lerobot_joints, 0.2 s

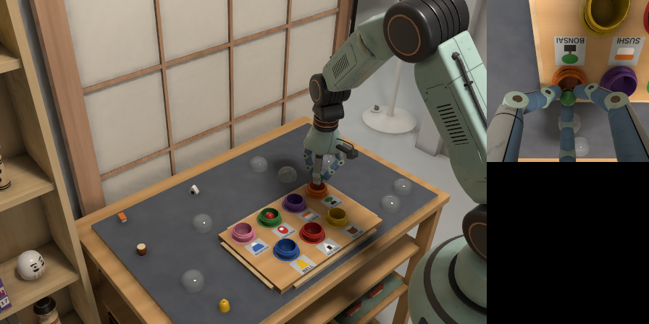R joints 96 31 111 17 41 -80, -75 -469 79, 0 -1 -100, 87 -49 0, 19, tips 0 -18 147, 16 8 147, -15 8 147. Torso joints 160. Base. Camera 727 209 861, -51 -63 -58, -78 63 0
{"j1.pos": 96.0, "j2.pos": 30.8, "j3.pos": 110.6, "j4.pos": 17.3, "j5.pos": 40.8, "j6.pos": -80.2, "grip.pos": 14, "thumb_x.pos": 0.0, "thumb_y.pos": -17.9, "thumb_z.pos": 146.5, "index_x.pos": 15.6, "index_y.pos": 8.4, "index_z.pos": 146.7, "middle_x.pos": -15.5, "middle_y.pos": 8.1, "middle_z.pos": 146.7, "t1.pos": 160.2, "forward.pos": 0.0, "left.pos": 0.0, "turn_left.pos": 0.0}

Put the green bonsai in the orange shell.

{"j1.pos": 95.5, "j2.pos": 31.9, "j3.pos": 110.9, "j4.pos": 17.8, "j5.pos": 39.3, "j6.pos": -80.4, "grip.pos": 3, "thumb_x.pos": 0.0, "thumb_y.pos": -15.7, "thumb_z.pos": 145.4, "index_x.pos": 10.8, "index_y.pos": 5.8, "index_z.pos": 144.6, "middle_x.pos": -10.6, "middle_y.pos": 5.6, "middle_z.pos": 144.6, "t1.pos": 160.2, "forward.pos": 0.0, "left.pos": 0.0, "turn_left.pos": 0.0}
